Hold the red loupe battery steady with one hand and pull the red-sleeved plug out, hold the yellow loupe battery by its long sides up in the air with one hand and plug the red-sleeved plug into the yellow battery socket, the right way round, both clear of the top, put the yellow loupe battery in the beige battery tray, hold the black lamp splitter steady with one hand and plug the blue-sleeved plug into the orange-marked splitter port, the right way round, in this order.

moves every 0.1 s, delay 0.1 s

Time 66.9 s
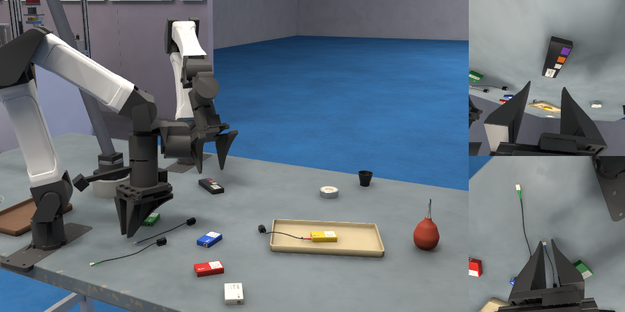C516 R446612488493600494430499572017 L486604567522589459587500548058

R505514506
R504514506
R504515506
hold
hold
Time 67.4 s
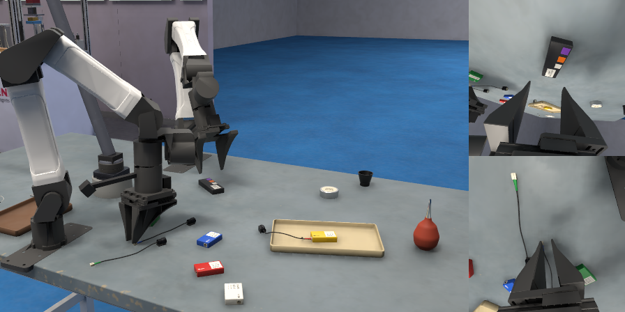C516 R447615489493599491429501571017 L486604567522589459587500548058

hold
R505511506
R505507506504500499500
R505503508503497499500
R503499509503494499500
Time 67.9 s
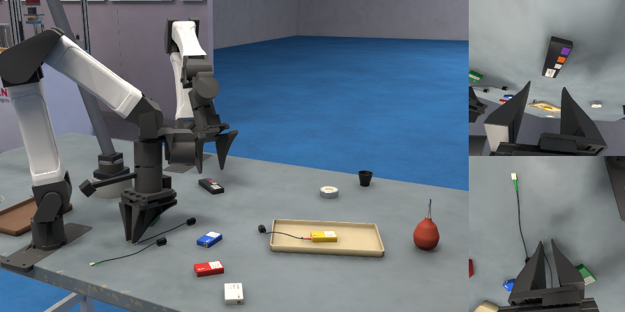C516 R447615489493599491429501570017 L486604567522589459587500548058

R500498510503490499500
R497498511503486499500
R494499511503484500500
R492500511503485501500
R493503510502488501500
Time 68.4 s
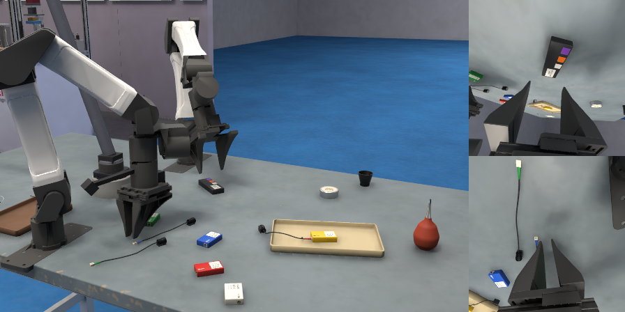C516 R446614492495599491416501555017 L486604567522589459587500548058

R496506508501491501500
R498508506
R500508504
R500506502
hold
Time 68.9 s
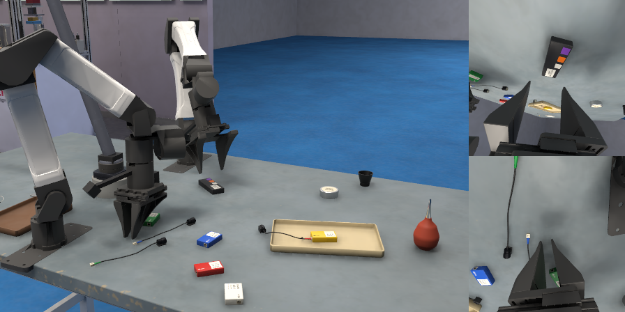C516 R445616495495600491411500546017 L486604567522589459587500548058

hold
hold
hold
hold
R500502501
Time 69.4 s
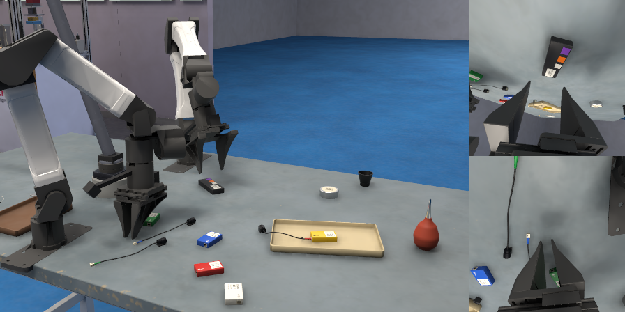C516 R445616495495600491411500546017 L486604567522589459587500548058

R500498501501502500500
R496498498501506500500
R494498493501511499500
R493498490501514499500
R493498490501514500500
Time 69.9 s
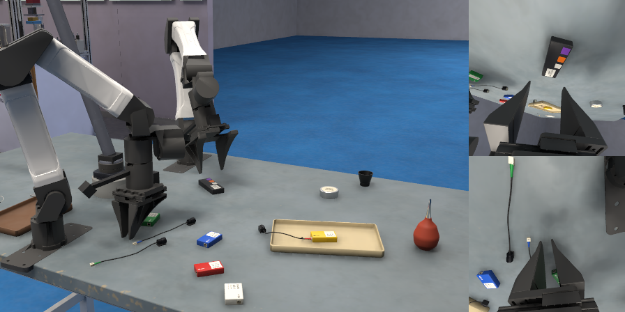C516 R444616493495600493416500555017 L486604567522589459587500548058

R494502493500512501500
R496505495500509501500
R497508499
R499509501
R499508501
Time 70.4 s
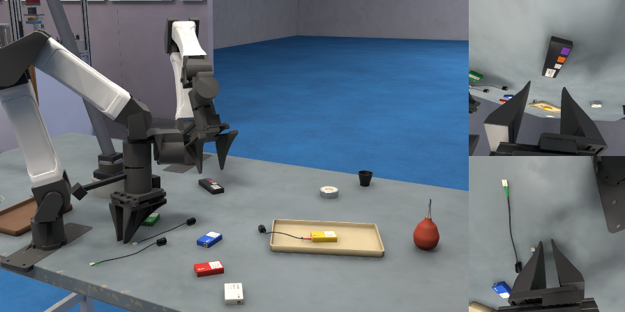C516 R443616490494600493425500566017 L486604567522589459587500548058

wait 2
R500504501
R501501501500500500500
R505499500500498500500
R510498497500496500500
R515498496500494500500
R516498496500493500500
R514501498500494500500
R513504500500495499500
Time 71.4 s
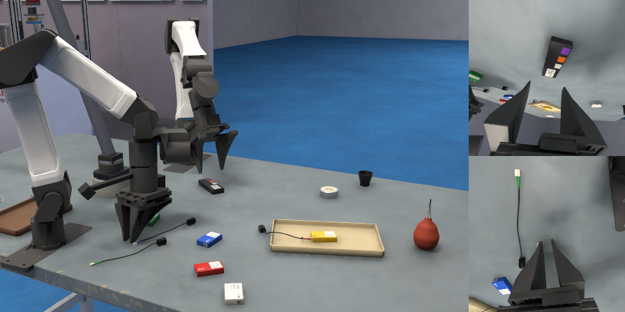C516 R446616489493599492420499560017 L486604567522589459587500548058

R508507500
R505509500
hold
R505509500
hold
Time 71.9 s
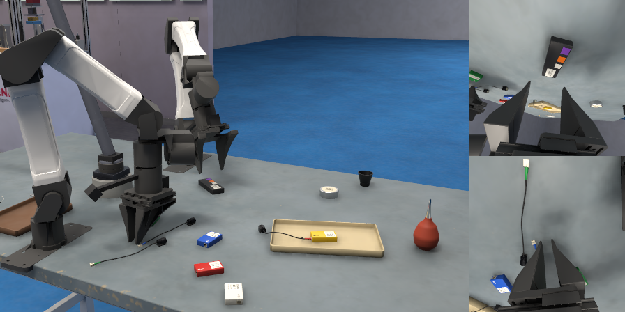C516 R449616489493599493418499557018 L486604567522589459587500548058

hold
R505505500
R507501500
R509500497500498499500
R512499495
R512498493500497500500
R513497493500497499500
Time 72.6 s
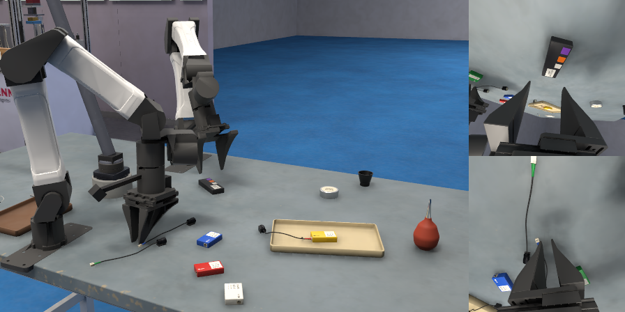C516 R451616488493599493417498556017 L486604567522589459587500548058

R513501495500497499500
R511506498500498499500
R506509500
R505512500
hold
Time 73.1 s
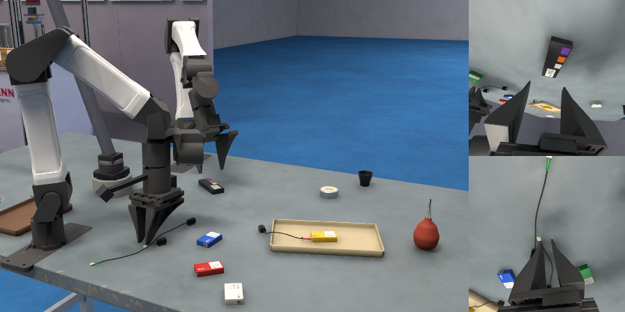C516 R454616487493600493415498553017 L486604567522589459587500549058

hold
R504512500500499500500
hold
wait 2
R504507500
R505503500500499498500
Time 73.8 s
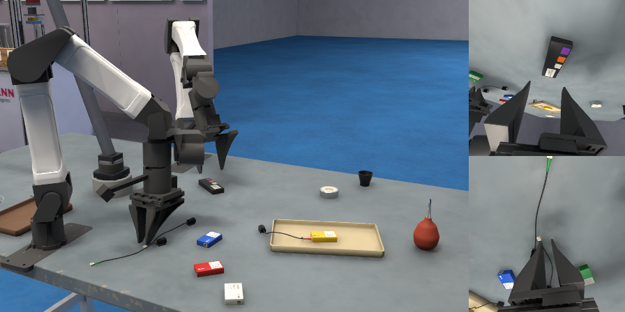C516 R454616487493599492415498553017 L486604567522589459587500549058

R507499497
R509497493501498498500
R511497492
R512498491500497499500
R512501493
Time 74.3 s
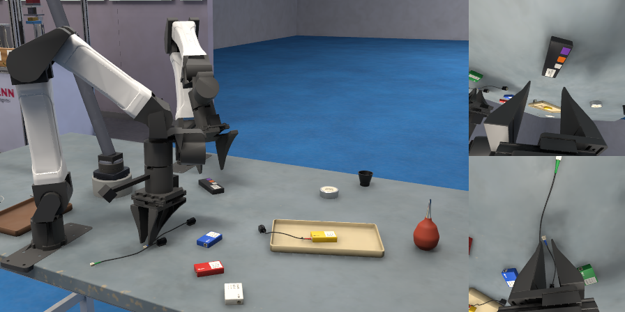C516 R456615485493600493414498551017 L486604567522589459587500548058

R511504495500498500500
R507508497
R504510499
R505510501
hold
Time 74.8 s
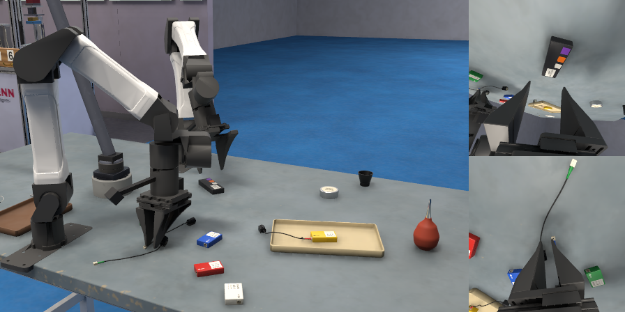C516 R459616483493599492413498549017 L486604567522589459587500549058

hold
hold
R504505501
R504500501
R503494502
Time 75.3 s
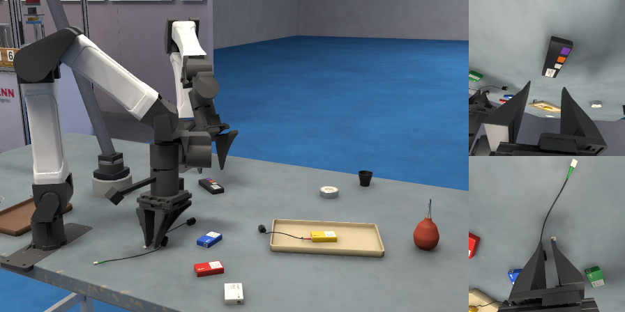C516 R459615483493599492413498550017 L486604567522589459587500548058

R502488502500500499500
R499486501500503498500
R494488502501506498500
R490492502501508498500
R490495502501509498500
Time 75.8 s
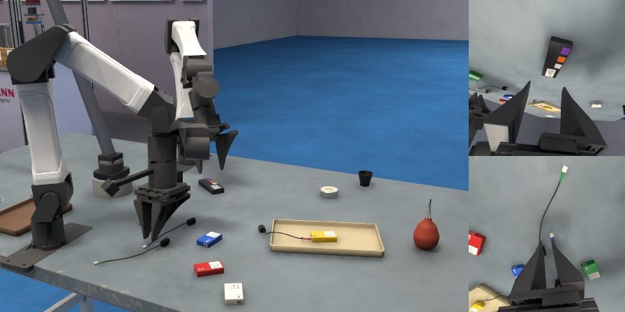C516 R457611483493599492416499554017 L486604567522589459587500549058

R492498501
hold
R496500500500501501500
hold
hold
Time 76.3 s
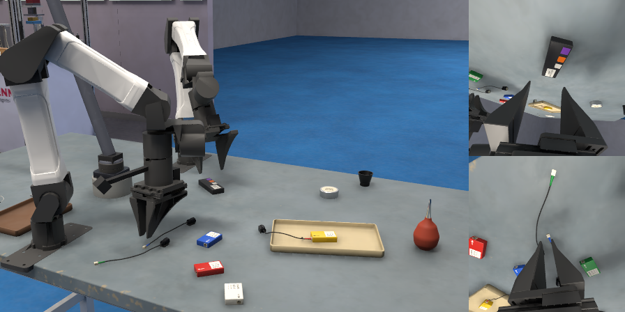C516 R455610483495600493419500559017 L486604567522589459587500548058

hold
hold
hold
hold
hold
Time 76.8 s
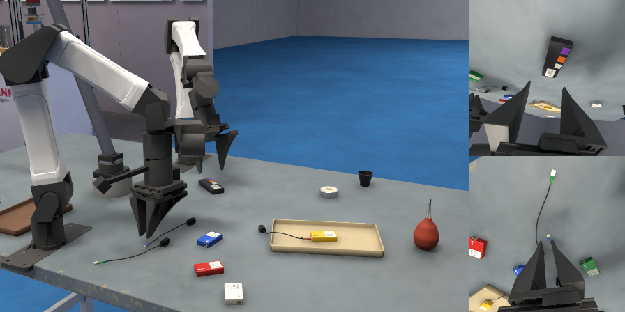C516 R455610483495600493419500559017 L486604567522589459587500549058

hold
hold
hold
R499505504500494501500
R500511507500487501500
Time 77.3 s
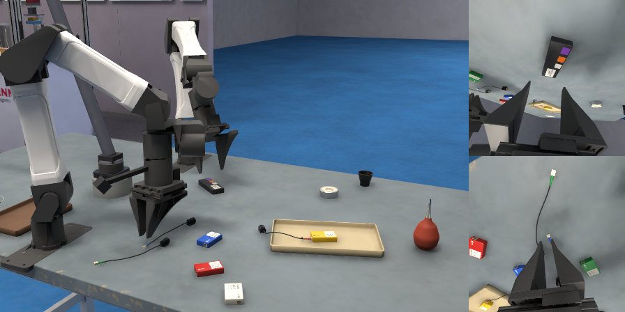C516 R455610484495600493419500559017 L486604567522589459587500549058

R501512507500486502500
R501508505500490501500
R501505502
hold
R500501500
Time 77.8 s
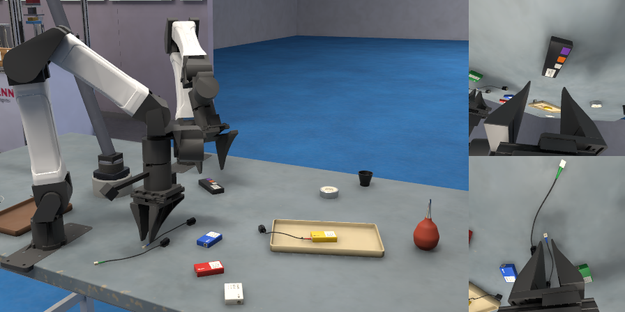C516 R456614486495600492411499545017 L486604567522589459587500549058

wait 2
R500502499
R500504499
R500506499
R499508499499498500500
R499509499
R499509498
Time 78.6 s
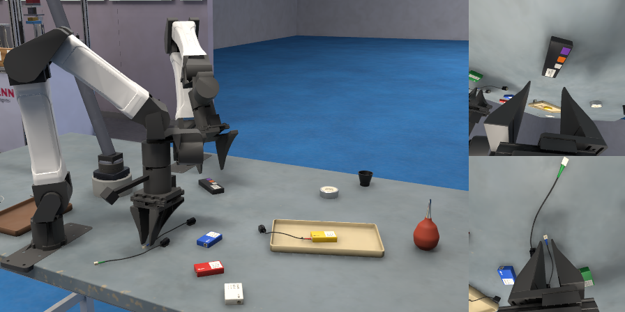C516 R456616486496600492410500544017 L486604567522589459587500549058

R500507499500500501500
hold
hold
R500508499500499500483
hold
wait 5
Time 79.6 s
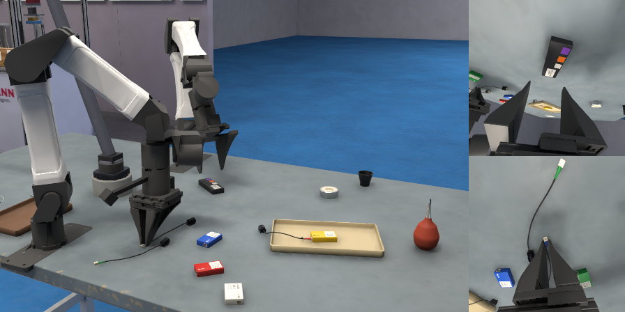C516 R454616486493600493410497544003 L486604567522589459587500549058

hold
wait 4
L501508501501501501500
L502517502502502501500
L502525502503502501500
L502527501502502501500
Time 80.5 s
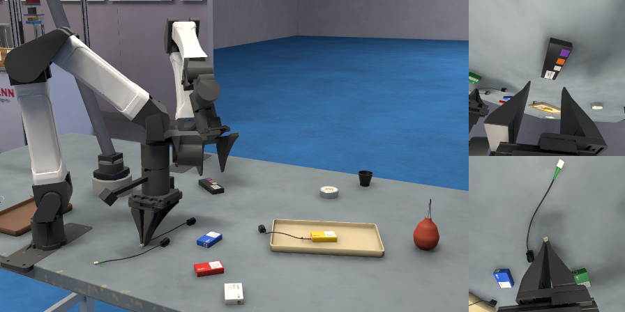C516 R454617486493600493410497544003 L487607567521589460588501548058

L502524500
L502519499501501500500
L501511499
hold
hold
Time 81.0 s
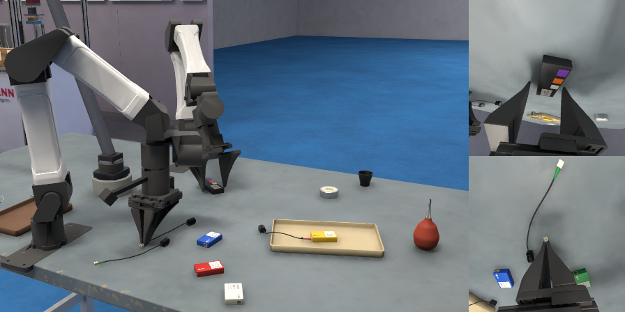C516 R454617486493600493410497544003 L487616567520590461589500546058

L499502501500500501490
hold
hold
hold
L500502501500500500482
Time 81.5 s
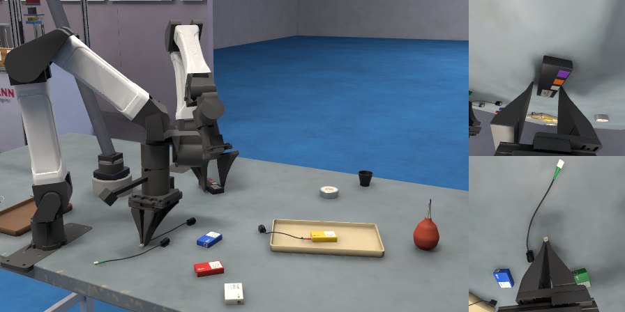C516 R454617486493600493410497544003 L487617567520590461589501546048

hold
L501502502501500500495
hold
L500502501500500500490
L500502501500500500490
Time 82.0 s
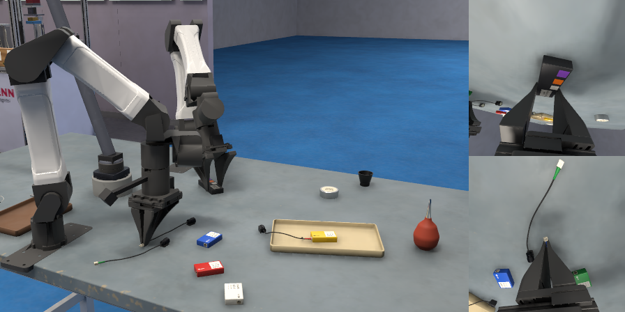C516 R454617486493600493410497544003 L487616567520590461589500546033

L501502502501500500490
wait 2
R505501498 L500494501500500500500
R506494498499499497500 L501484500
R506484497 L503474498499497501500
R509475499499499496500 L504469495497493504500
R514472503499496492500 L506472495495487509500
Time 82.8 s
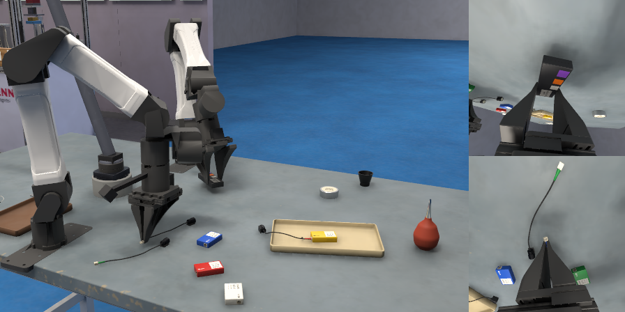C516 R455613486494600493410498544003 L487611567519590462588502548033

R517474506499493487500 L508477495494481514500
R520477511499490483500 L509480495494477517500
R522478515499488481500 L509480493494477518500
R524477518499486479500 L508479491495477519500
R522475520499486479500 L507478490495478520500
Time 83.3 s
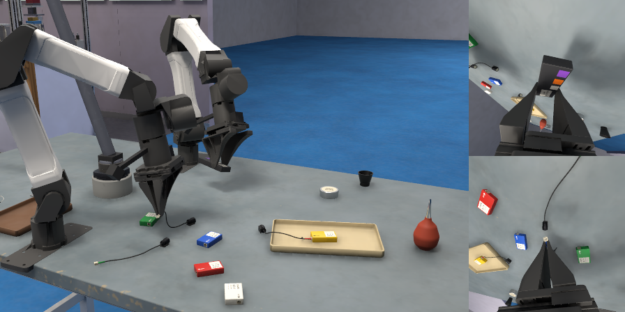C516 R464602491520598494407521530003 L491600565510591459563526573033

R519474521500486480500 L506478489495479521500
R518474523500486480500 L505478489495480521500
R516472525500486479500 L504478487497480522500
R515470528501486479500 L502479486497481523500
R513469530501486480500 L501480484498483524500
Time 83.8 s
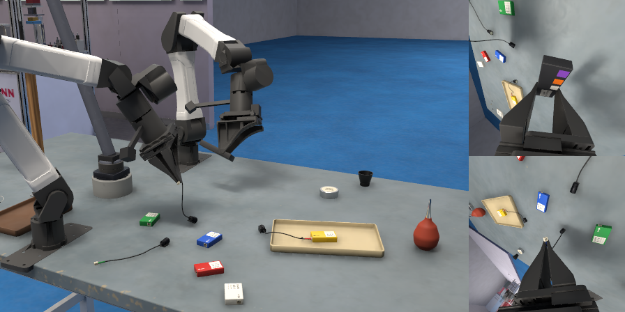C516 R473589503553585505416553509003 L494590560493588454521547586033

R511469532501486480500 L499480483499484525500
R509470535501486480500 L498481480501485526500
R507472538501485480500 L496481479502485527500
R505475539501485482500 L494483477503487527500
R502478540500485484500 L493484477504488527500
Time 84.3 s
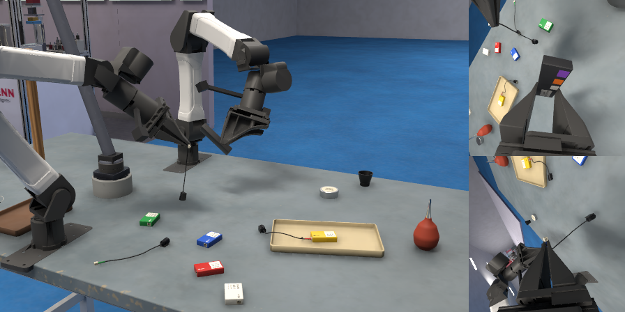C516 R477574521574563524437577493003 L492582551469580449477545586033

R498483542499486485500 L492486476506489528500
R495489544498486487500 L490489475508491528500
R492496545497486489500 L487492474509493527500
R491499542497487491500 L487495474510494526500
R497500522498491494500 L488497476510495523500
